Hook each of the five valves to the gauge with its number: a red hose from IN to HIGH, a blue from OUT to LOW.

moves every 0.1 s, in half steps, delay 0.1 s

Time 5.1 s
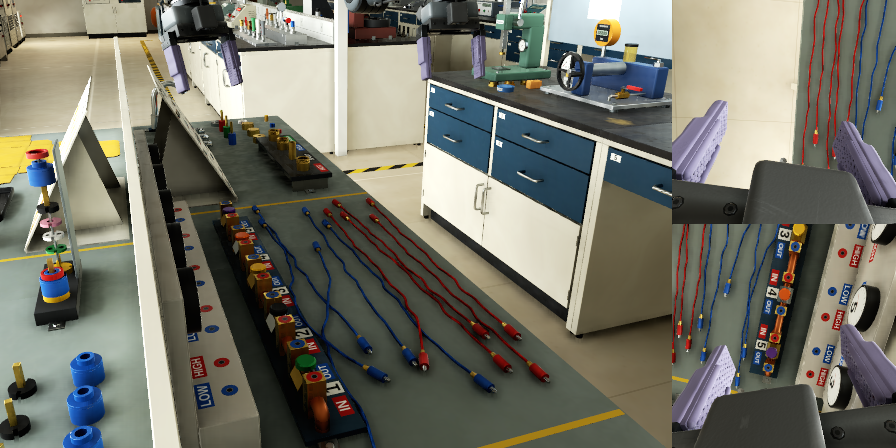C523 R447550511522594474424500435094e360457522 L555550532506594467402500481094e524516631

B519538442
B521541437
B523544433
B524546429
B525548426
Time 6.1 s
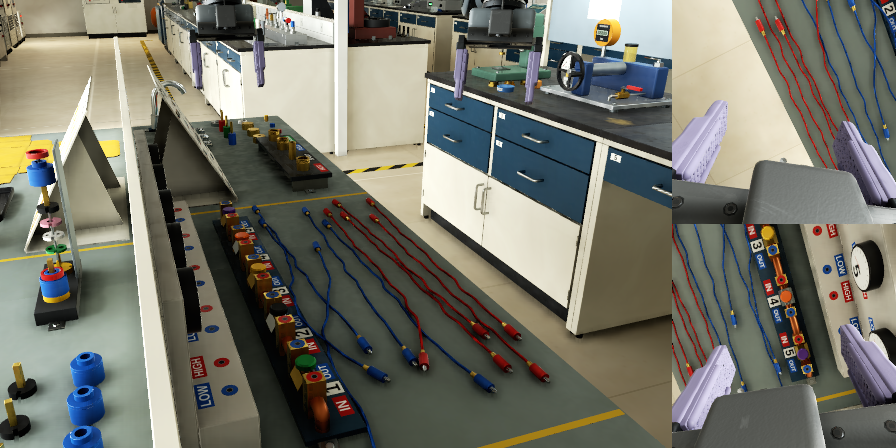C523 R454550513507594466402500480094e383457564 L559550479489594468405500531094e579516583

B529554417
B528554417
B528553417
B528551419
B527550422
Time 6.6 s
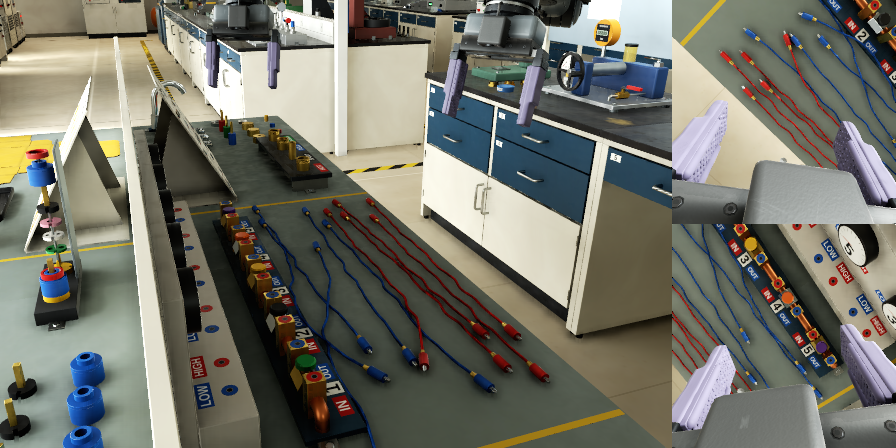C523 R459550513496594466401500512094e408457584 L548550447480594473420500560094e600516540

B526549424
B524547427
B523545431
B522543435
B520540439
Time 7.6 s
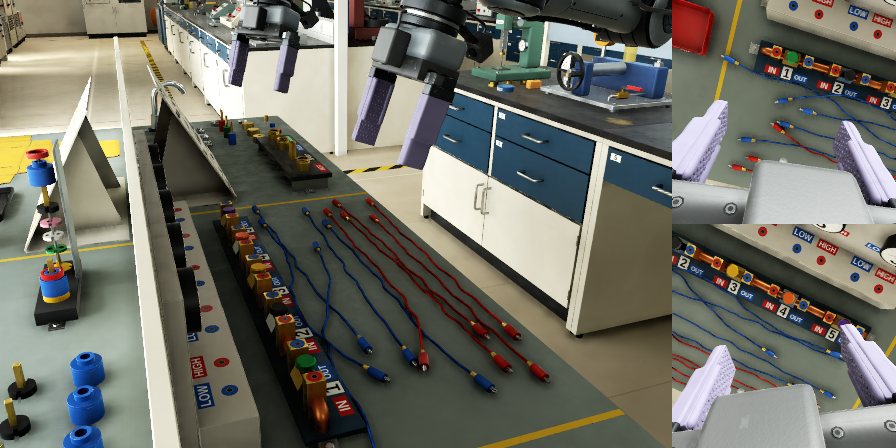C523 R466550509480594472419500558094e455457596 L512550409469594486458500591094e602516466

B508518473
B506513480
B504509487
B502504493
hold
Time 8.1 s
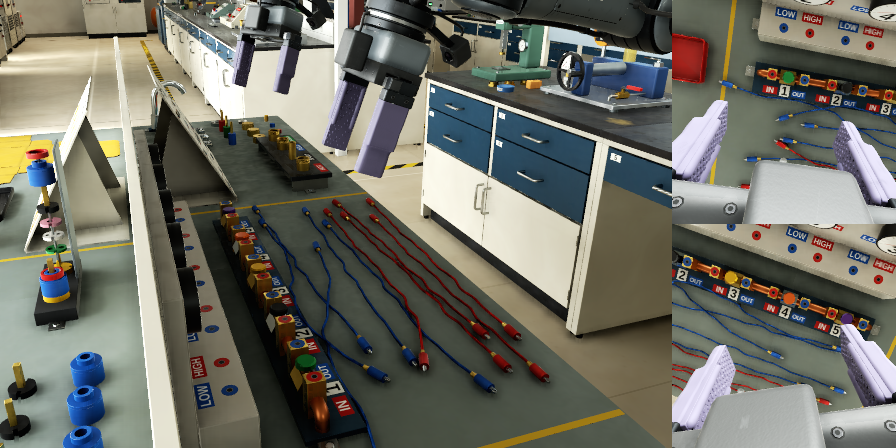C523 R467550508477594474424500566094e464457595 L503550404468594489467500594094e598516452

hold
hold
hold
hold
R498510506500500500460 L502500501500500500460
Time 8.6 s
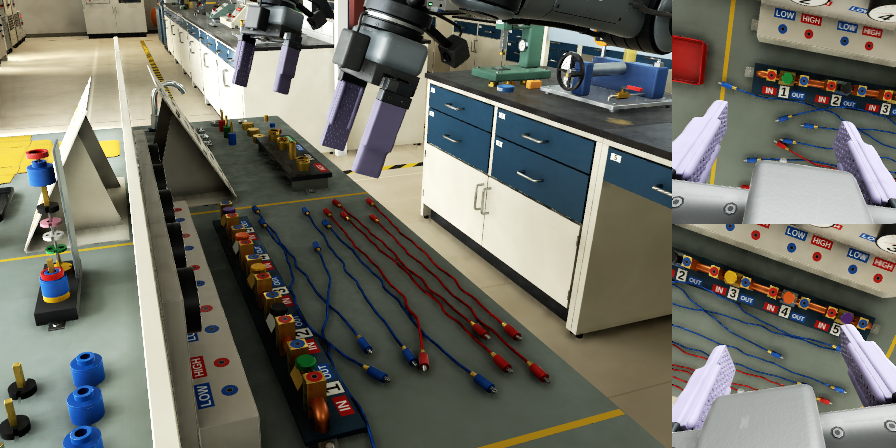C523 R467550508477594474425500566094e464457595 L503550404468594489467500594094e598516452

R498524513503498499460 L505502503499502497460
R497542525506496499460 L507506507499504494460
R495558533508494498460 L509508508498506492500
R492570540511490498460 L511520512498510489460
R492574543516486499471 L513534513497514483460
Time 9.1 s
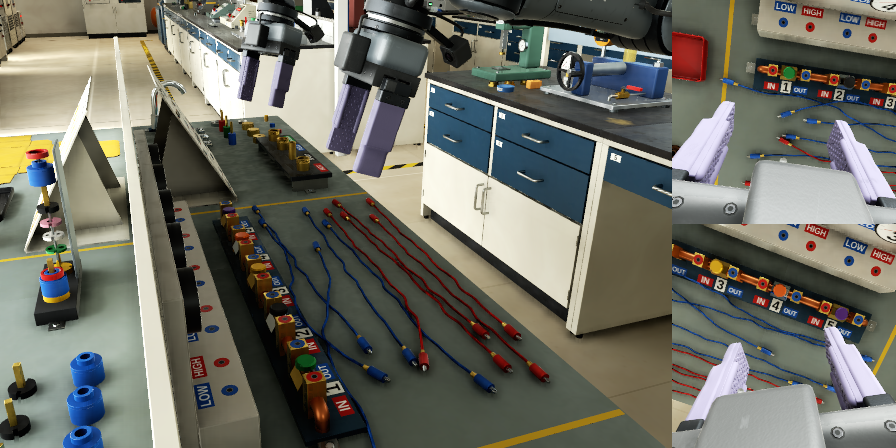C523 R466559513479595478423498564061e466459597 L505551405471595489470502595075e600516449

R493572542521482497500e487518477 L512552511495518479471
R492566536525478495500e476518461 L510566510494522477500
R491560535527478496500e476522454 L510574510495522475500
R494560537528478495500e476526450 L509578511495522472500
R493560534528476495500e477526445 L509580511495524472500
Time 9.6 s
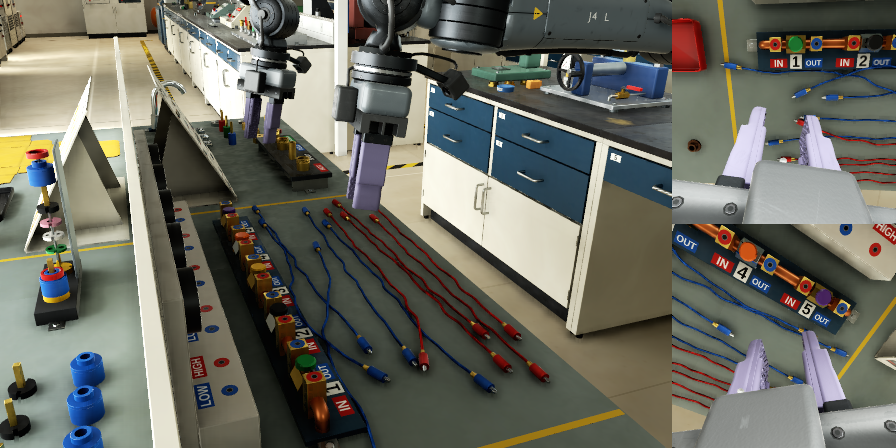C523 R464578524484599494413489547032e463465591 L508566408488599488488510599032e602518431

R492558533529476496500 L508578510495524472500
R495556533529478496500 L510576510495524472500
R496554531528478495500 L509572508495524472500
R495550528528476495500 L509566508495524472500
R493544524529476496500 L506558509495524472500
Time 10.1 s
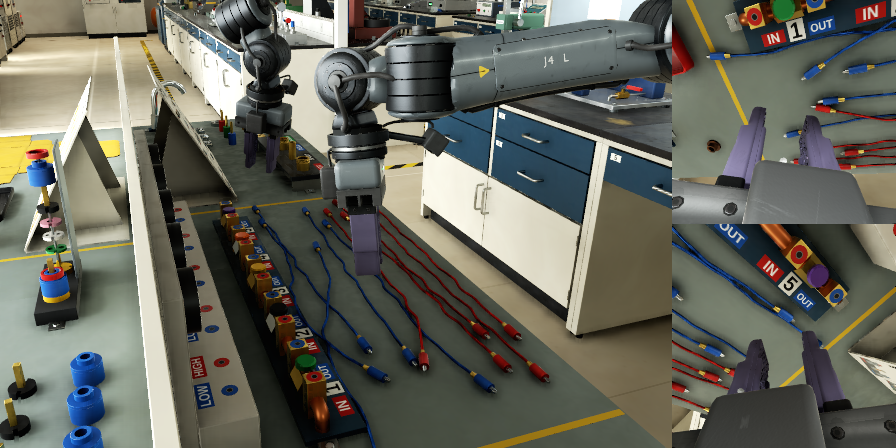C523 R462594533488598517404484523032e459474575 L510588411512598482514516598032e591520417

R495538521528476498500 L505550506495522472500
R496534519527476496500 L504546505495522472500
R496534519528478495500 L504546508494524474500
R495534518529478496500 L504546508494524474500
R498534518529476496500e523546438 L505544506495522472500
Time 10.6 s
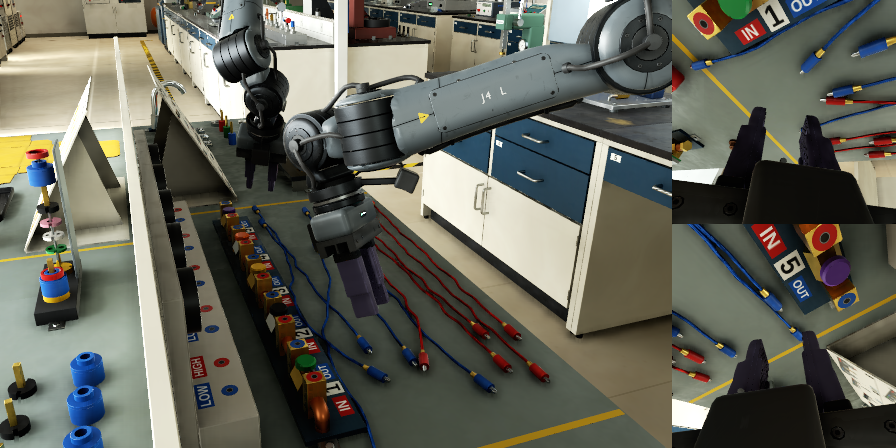C523 R460606540485590542401486494032e460486554 L512603413533589470542514590032e572522412

R498534518529476496500e531548444 L504544508495522472500
R496536519527476496500 L504546508496524473500
R497536515527476496500 L504546505495524475500
R498532511526480498500 L502540504494520477500
R500528507521482497500e551544457 L501534503495516479500
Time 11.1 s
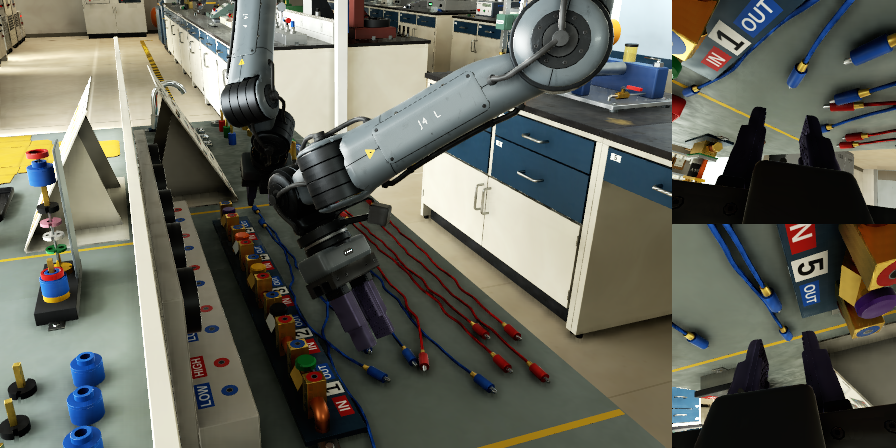C523 R459615544478578558404494471032e467497541 L513615414546578458562506578032e556521414

R499522504514486497500e542536478 L502524501499512484500
R499514504510492500500e530522484 L502514501500508490500
Re514512490
R501502498 L498502499
R500500500500500500500
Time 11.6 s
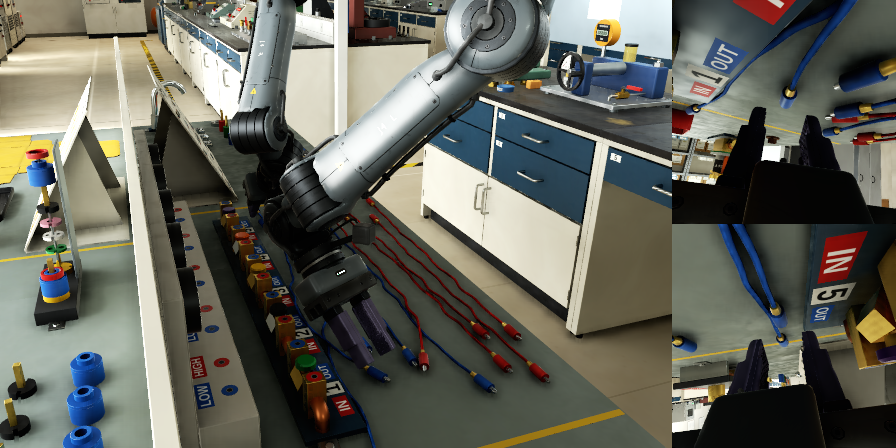C523 R459620545472571565408500461032e477504533 L514621414551571451570500572032e544519419

hold
R500502500500500500489 L500500500500500500489
R500508500 L501506503
R500512500 L499512504
R502514501 L501516503
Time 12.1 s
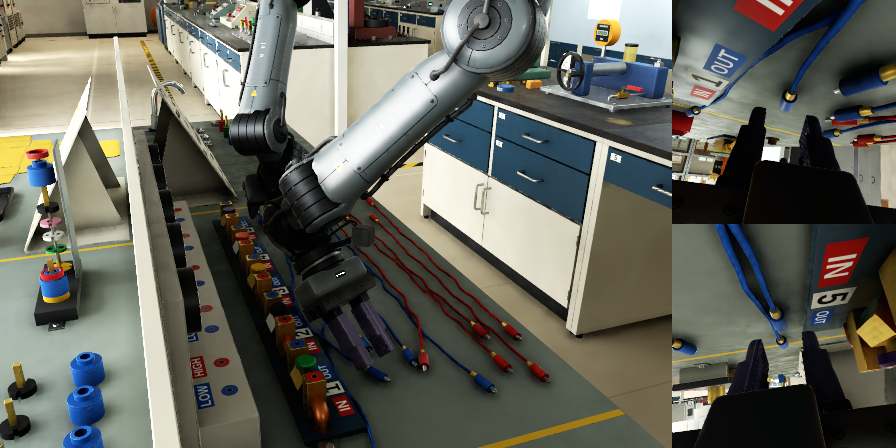C523 R459621545472570565408500461032e478505533 L513622415551571451569500572032e543519419

R501514503 L500516500
R500512500 L500514500
R499508497 L500510500
R500506500 L501508498
L500504500
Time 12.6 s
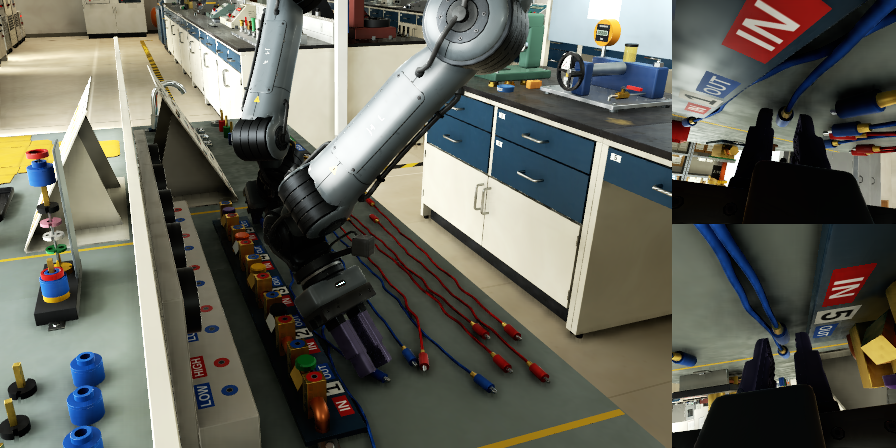C523 R460624545472571565408500461021e481507531 L514625415551571451569500572021e538517423

hold
hold
R500500500500500500488 L500500500500500500479
hold
hold
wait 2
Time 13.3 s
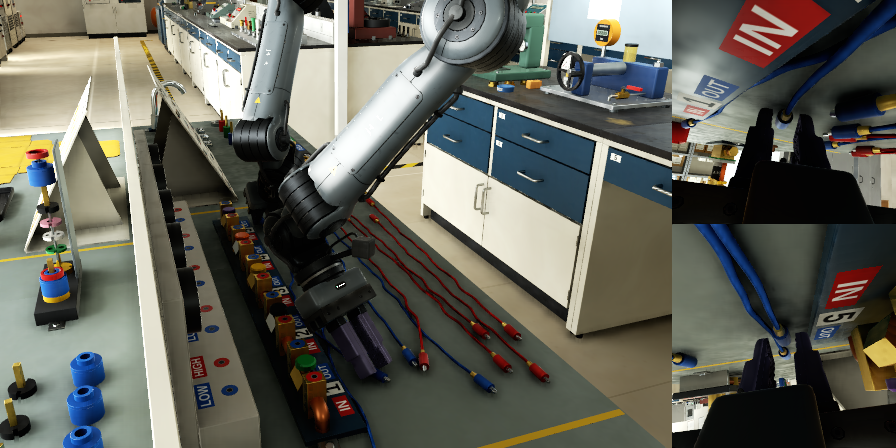C523 R460624546472571565408500461012e481507531 L514626415551571451570500572012e538517423

hold
hold
R500500500500500500497
hold
hold
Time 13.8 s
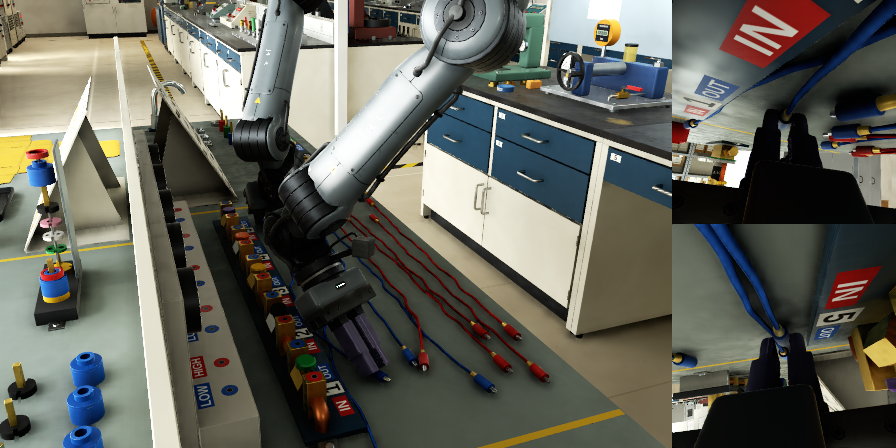C523 R460624546472571565408500461012e481507531 L513626415551571451570500572011e538517423

hold
hold
R498494499
R503486499
R514482505500504500500
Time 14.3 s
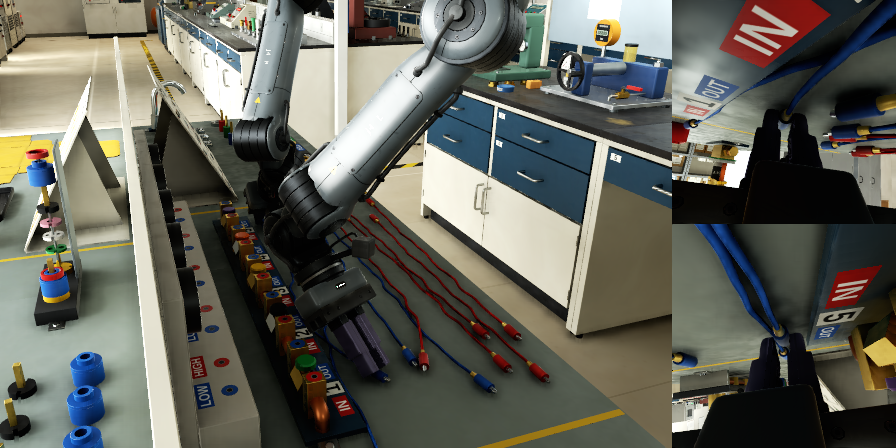C523 R460624545472571565408500461012e481507531 L514626415551571451570500572011e538517423

R529486510500508500500
R534500514500508500500 L500500500
R533514513500508500500
R520518506
R507514500501502498504
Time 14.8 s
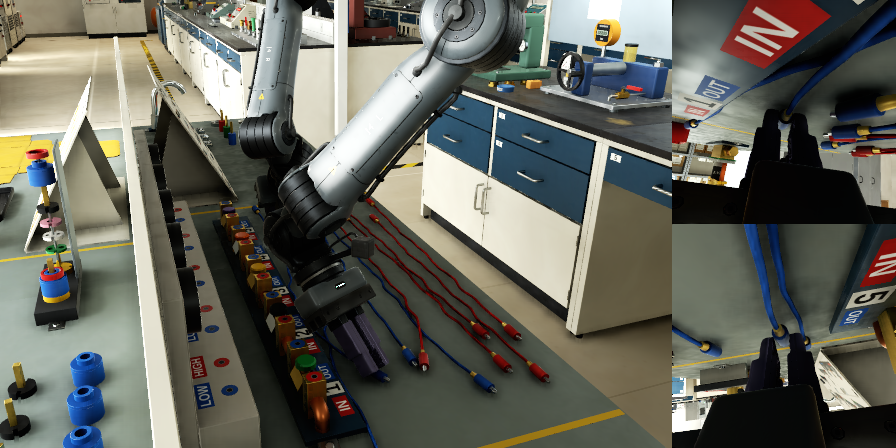C523 R466623548476571567406499467012e480507535 L513626415551571451570500572011e538517423

hold
hold
hold
hold
hold
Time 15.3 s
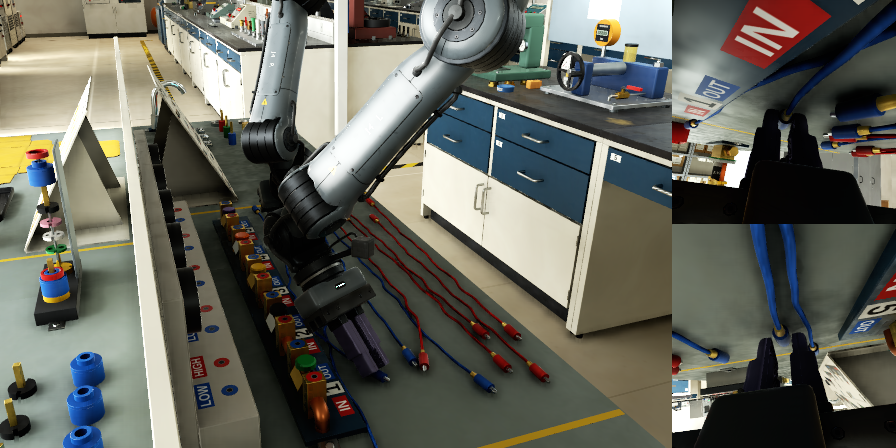C523 R467624548477570567405500467016e482508533 L513626415551571451570500572011e538517423

hold
R501502498
R502506497
R502506494
R502506494
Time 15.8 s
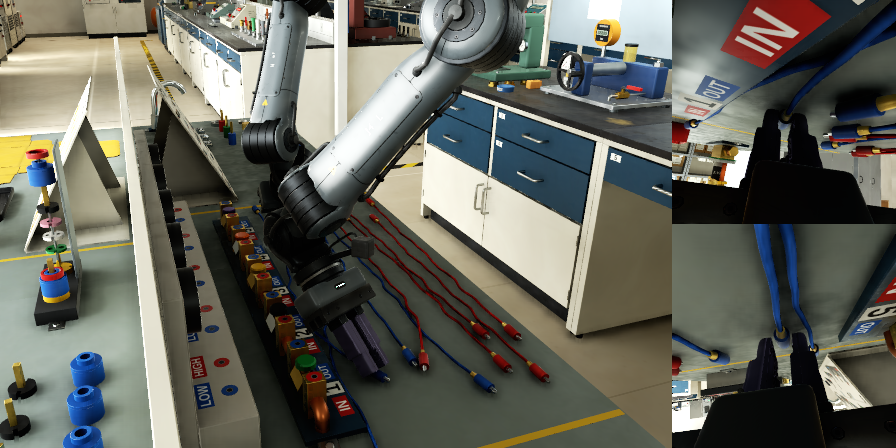C523 R467625548477570567405500467016e483509532 L513626415551571451570500572011e538517423

hold
hold
hold
R500500500499500502484
hold
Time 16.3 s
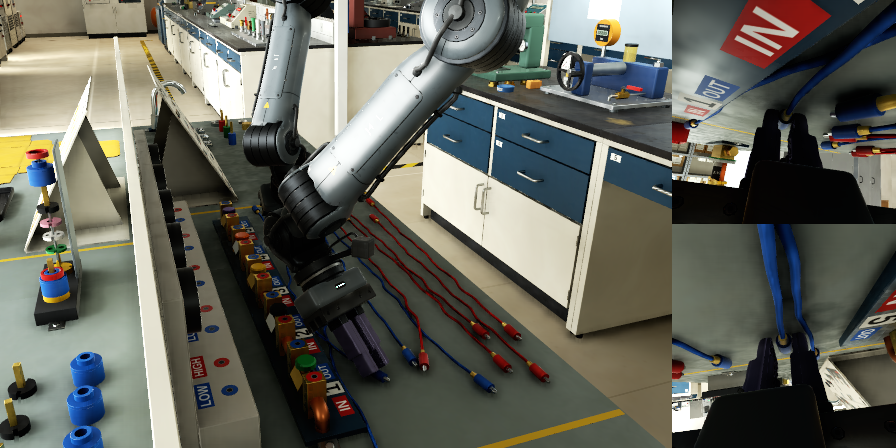C523 R468626547477570567405500467016e484509531 L513626415551571451570500572011e538517423

hold
hold
hold
hold
hold
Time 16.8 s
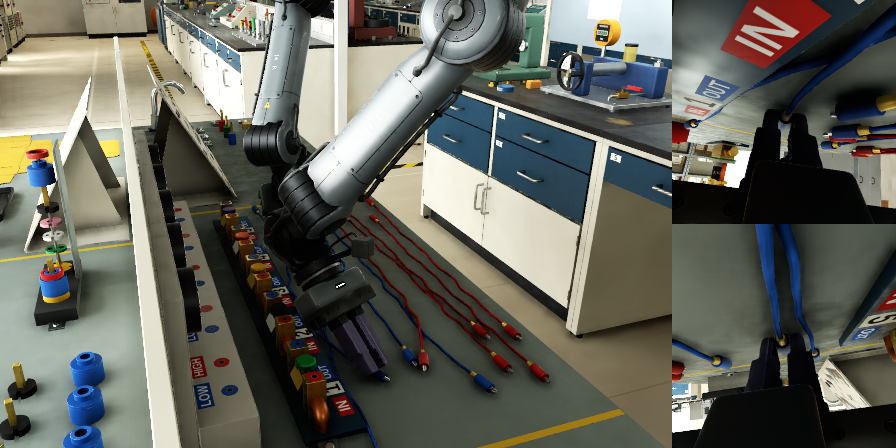C523 R468626547477571567405500467011e484509532 L513626415551571451570500572011e538517423

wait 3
R500492500 L500492500
R498482499 L500482500
R498470496498500499500 L500470500501498503500
R499458494493502500500 L497460501503498507500
R495450489487506501500 L493452500504496512500
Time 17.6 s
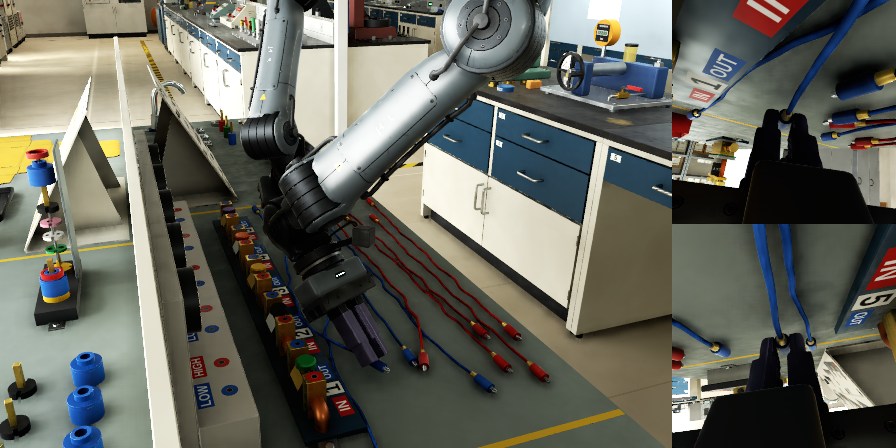C523 R468619546477572565405499468011e477505537 L513619415549573452569501572011e546520418

R491448482480510501500 L487448501508492517500
R489450473472512502500e445446562 L481448499510490524500
R489452470469514503500 L478452500511488530500
R490454469466514503500 L479454503512486532500
R489454466464516502500 L479454503513486533500
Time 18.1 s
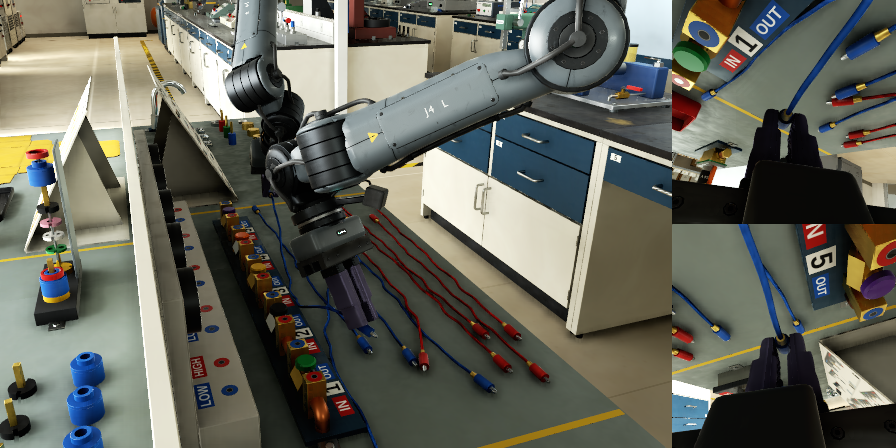C523 R465606539481586547403489480011e464491555 L508605416534587464560509579011e566522412

R488454468464516502500 L478454500513486533500
R488454465464514502500 L477454501513488531500
R489454466463514504500 L479454503513488531500
R488454468464514502500 L478456504513486533500
R488458468464514502500 L474460502513486533500
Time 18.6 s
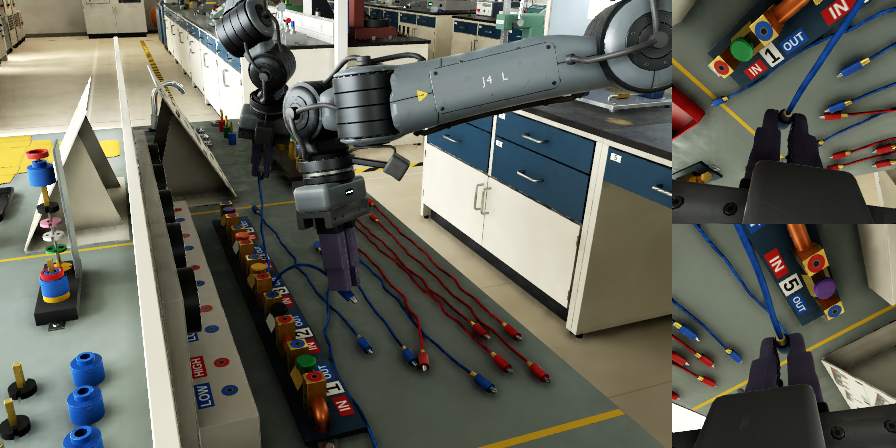C523 R462594531483596521401483497011e461480572 L502594416511597478547515587011e578521411

R488466468464514502500 L468466500512488532500
R490476472463516504500e518470558 L461476504512488532500
R490486472463516504500 L455484506513486533500
R492494473463514504500 L448492505515486532500e505488457
R493500475464514502500 L445498506515488532500e497484452
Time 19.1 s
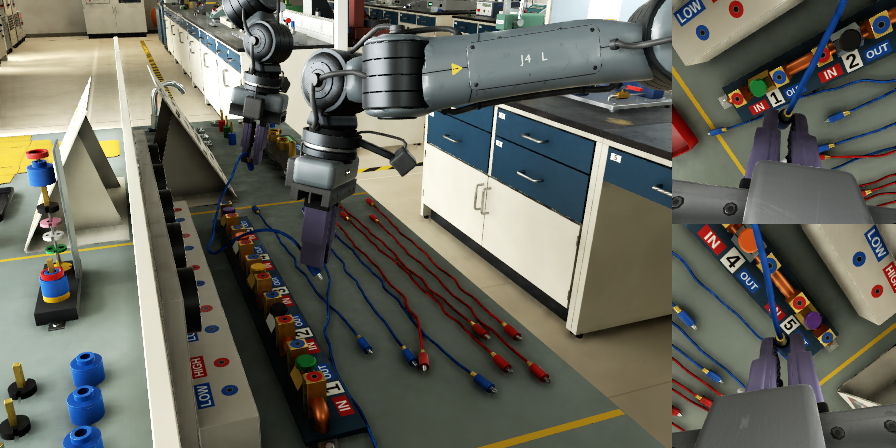C523 R459586521480597487403483519011e467471591 L491587417480598490529515594011e587519404

R491502477464514502500 L442502504513488533500e496486456
R491504477465514505500 L442502506513488533500
R491504477465514505500 L442502506513488533500
R491502477463514504500 L441502505513486533500
R493502475463514504500 L441502505513486533500
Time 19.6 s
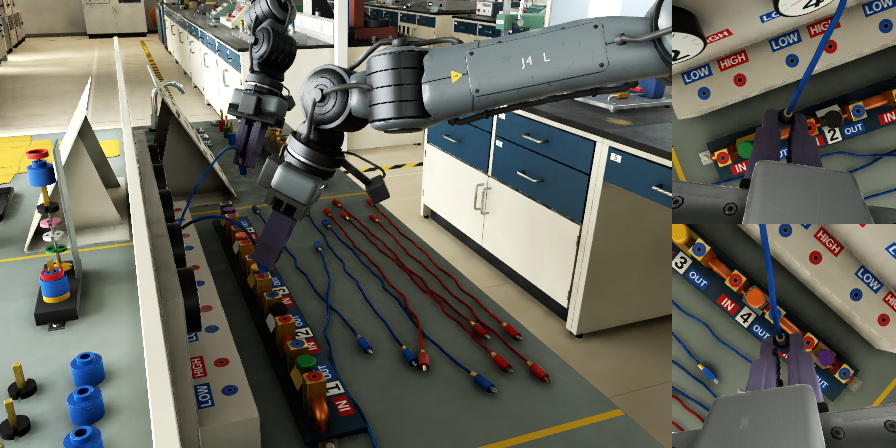C523 R456587515474589462407488536011e472472598 L476587419455589498515510598011e586516397

R494506477466514503500 L442502506512488532500
R494512477469514503500 L447508507510488531500
R495520479472512502500 L452518506511490527500
R497536486479508503500 L465536505508492520500
R498550492486506503500 L479550503504494512500
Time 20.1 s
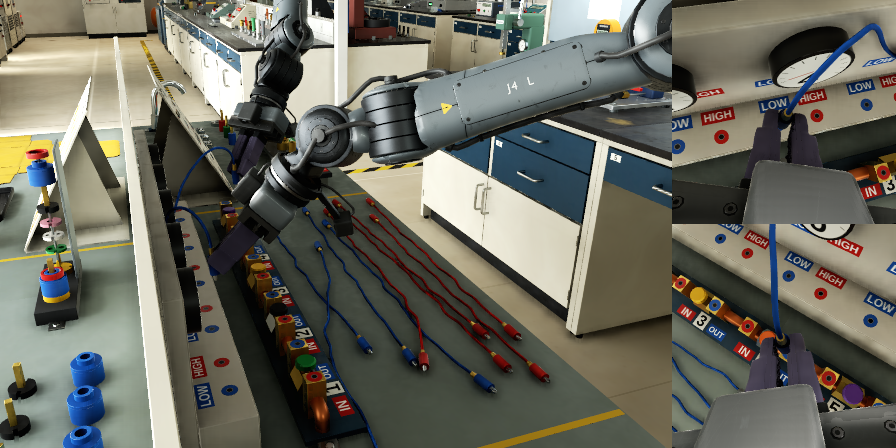C523 R454590509466574442413498549011e477479598 L462590420432573501503501600011e583518401

R499558494e502542465 L492558502503498507500
R499558497 L497556501
R498542499500500500500 L500544500
R502526501 L501526503
R502514501 L502512501
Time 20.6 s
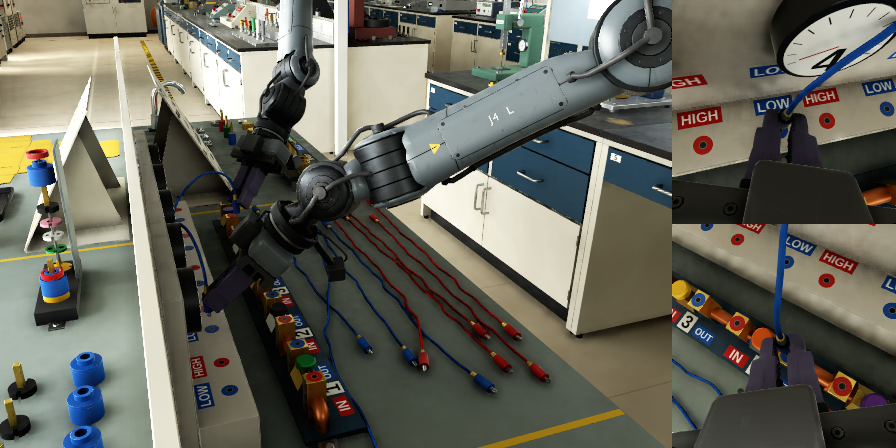C523 R454603508464571439414500550011e479489591 L460603421429570501501500600011e577521406

R500504500 L501504498
hold
hold
R499506502 L500506500
R499512502 L500512500
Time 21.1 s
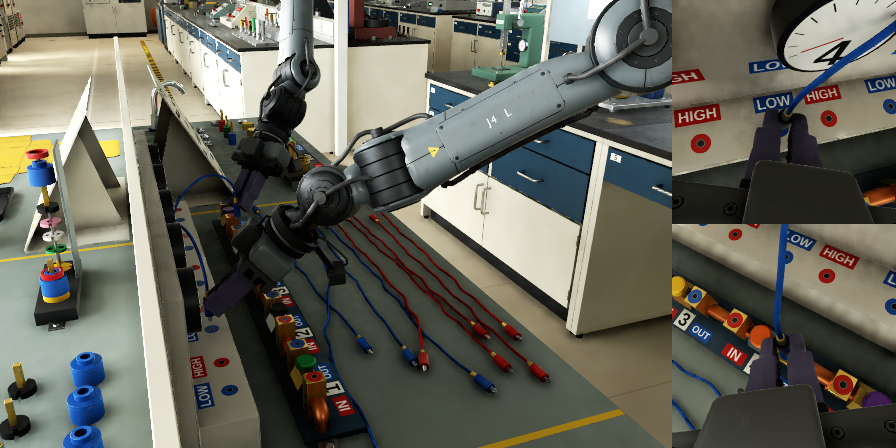C523 R454605509464571439414500550011e480491590 L460605421429570501501500600011e576521407

R499514502 L501514503
R500514500 L502512501
R502512501 L500510500
R502510501 L501512498
R502510501501500498500 L503512499499500497500
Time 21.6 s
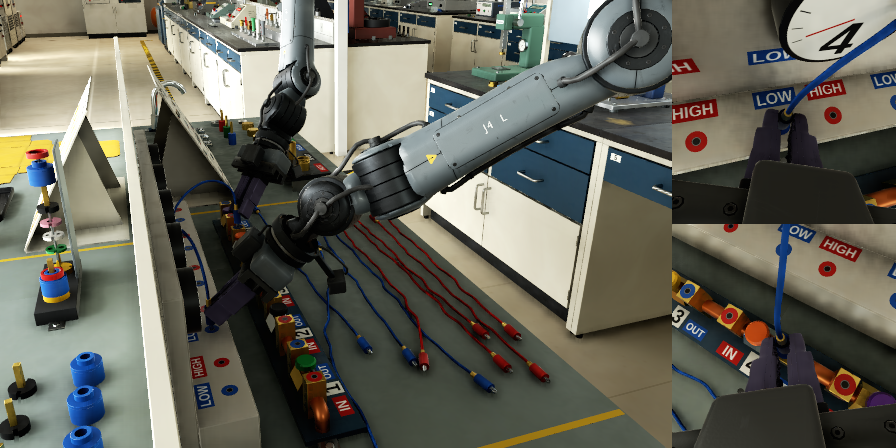C523 R454608509464571439414500550011e480493588 L460608421429570501501500600011e575521408

R503512502 L504514501
R504512505504500498500 L507516500
R505514506 L509518501499500494500
hold
hold
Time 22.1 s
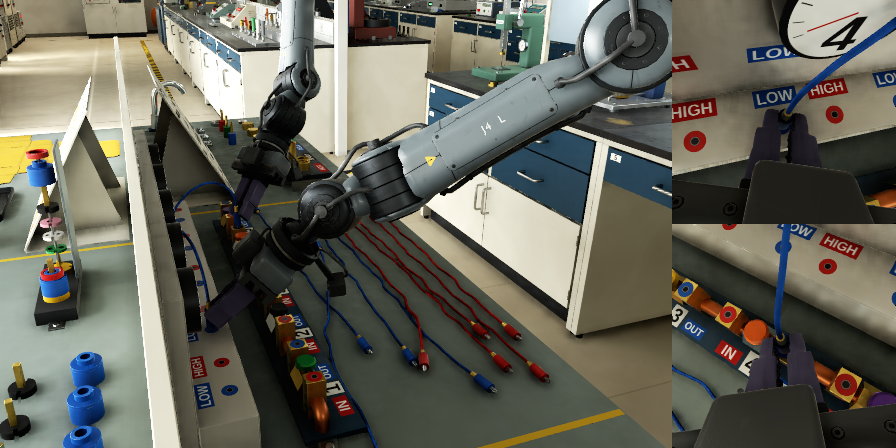C523 R454609509464571439414500550011e481493587 L460609421429571501501500600011e574521408

R507516507507500497500 L512520501500500493500
R510520510 L516526501
R512522511508500496500 L519530501500500490500
R514524512 L521532502
R515524513 L523534501
R517524514508500496500 L523536501499500487500
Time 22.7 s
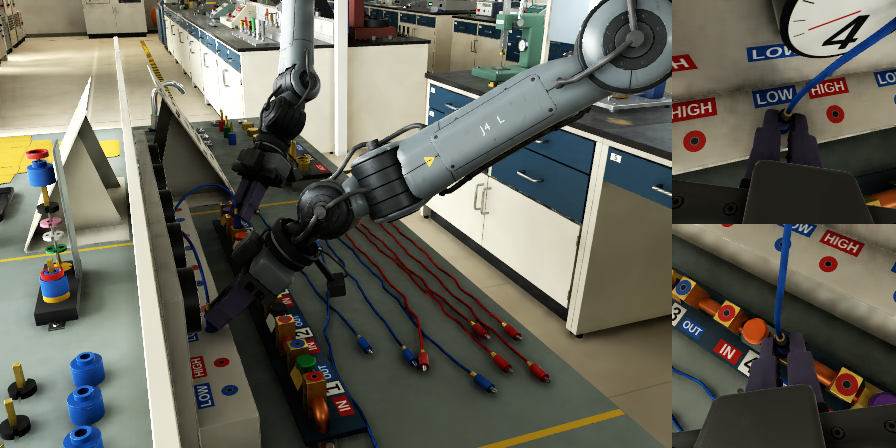C523 R454610509465571439414500550011e481494587 L460609421429571501501500600011e575521408

R517522514511500495500 L523532501
hold
hold
R514524512 L521530502500500490500
R512524511506500495500 L519530501
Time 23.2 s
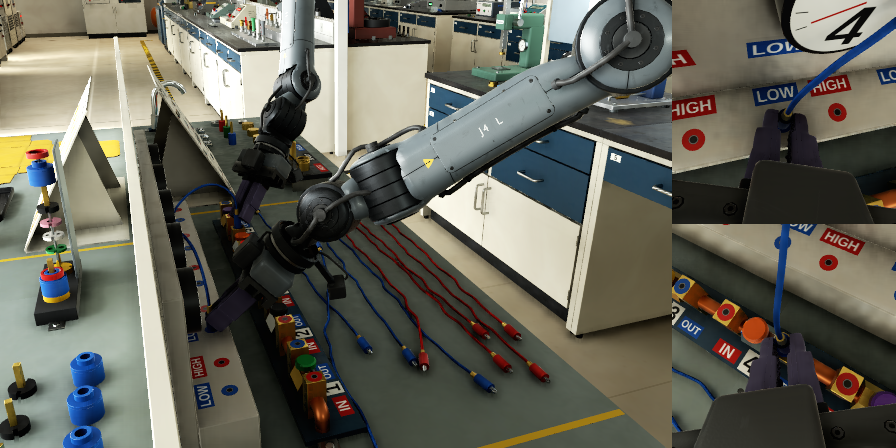C523 R454610509464571440414500551011e481494587 L460610421430571501501500600011e574521408

L519530501500500490500
R512526511508500496500
R514528512 L521534502
R517532514511500495500 L523538501499500487500
L525540503
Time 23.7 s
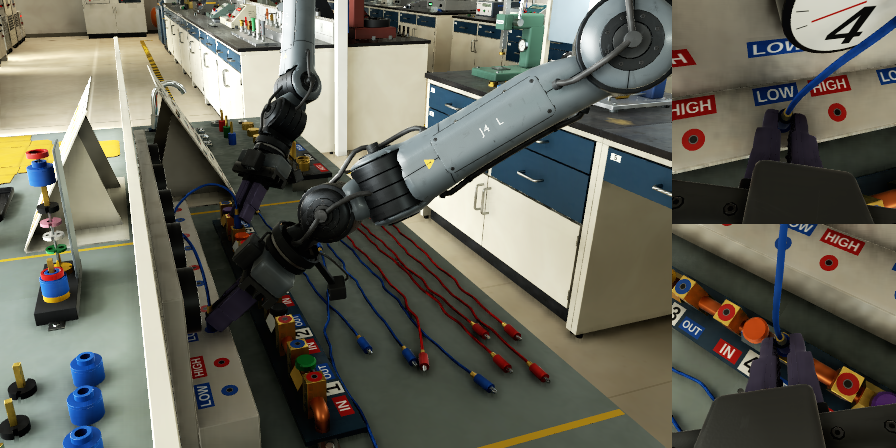C523 R454610509464571439414500550011e481494587 L460610421429571501501500600011e574521409

R515530513 L523538501
R510522510508500496500 L516526501500500490500
R505512506504500498500 L509514501501500496500
R501504503501500498500e493498493 L502504501501500498500
R497498501500500500500 L497496501500500500500
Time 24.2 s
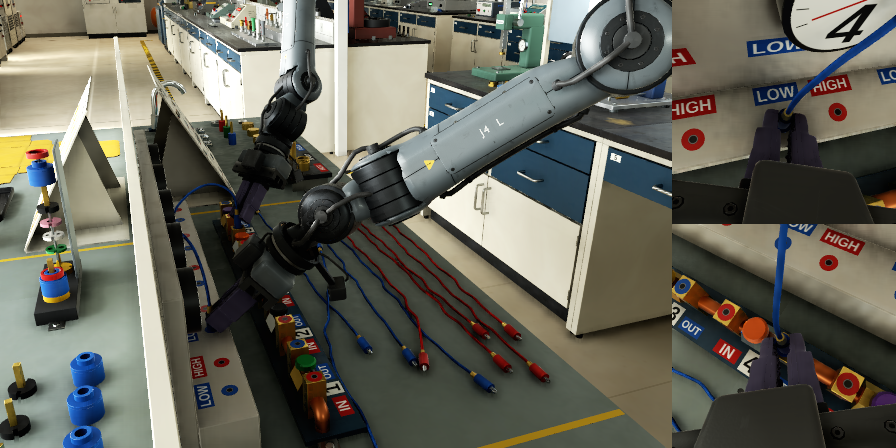C523 R454610509464571439414500551011e481495587 L460610421429571501501500600011e574522409

hold
R496496499 L497494501
hold
L497494501501500503500
hold
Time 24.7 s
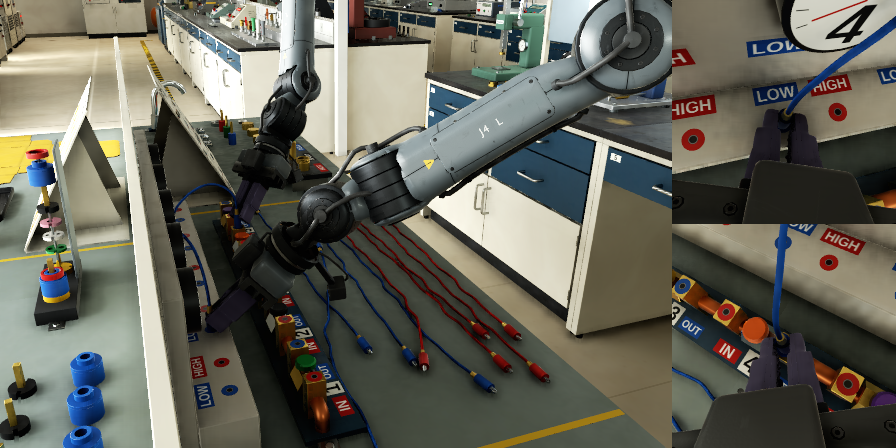C523 R454610509465571439414500550011e480494586 L460610421430571501501500600011e573521409

hold
R496498499497500501521 L497494501501500503521
hold
hold
hold
hold
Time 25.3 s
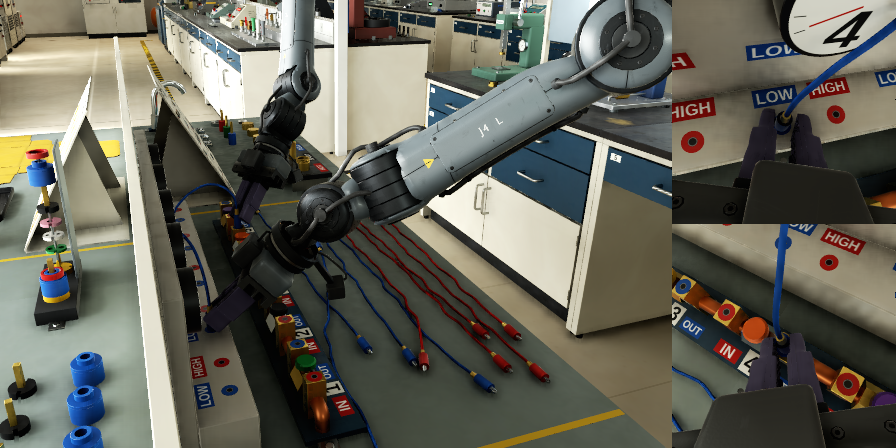C523 R454610509465571439414501550011e480494586 L459609421429570501501500600024e573521409

R503502502
hold
Re515508510
Re531512519 L500502500
R504502501e537514520
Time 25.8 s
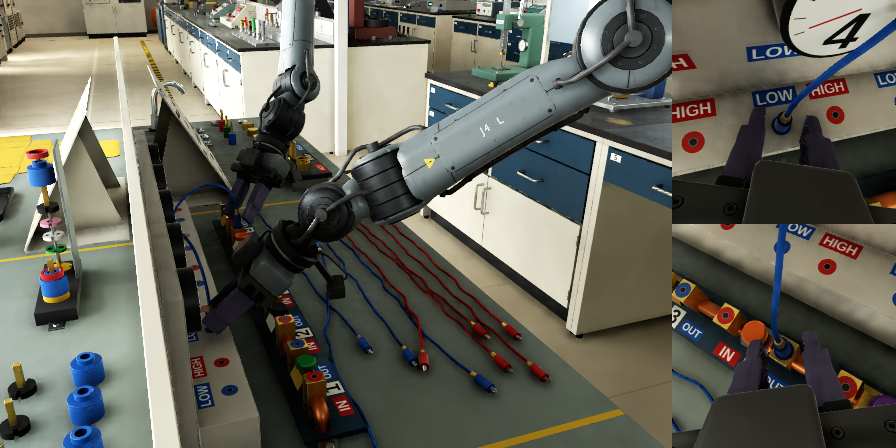C523 R453610508464570438414500551032e482494587 L459609421428570501501500600032e574521409

Re536514518
Re536514515
Re537514513
Re538516512
Re539516510
